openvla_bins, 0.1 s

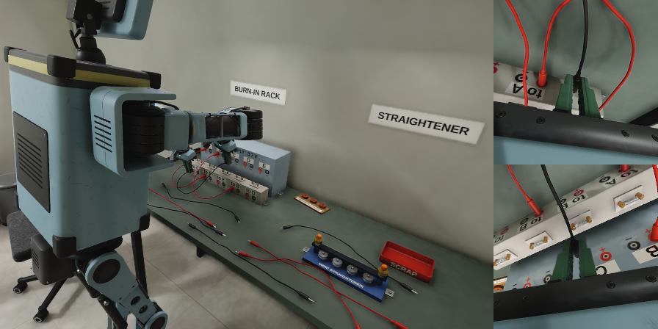R -89 -16 1269, 9 76 64, -65 -44 62, 10. L -287 26 1343, 11 77 62, -83 -27 48, 10. Base. Camera 641, 7 -91 -40

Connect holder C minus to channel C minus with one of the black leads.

130 129 132 129 120 125 0 129 133 132 128 132 129 0 128 128 128
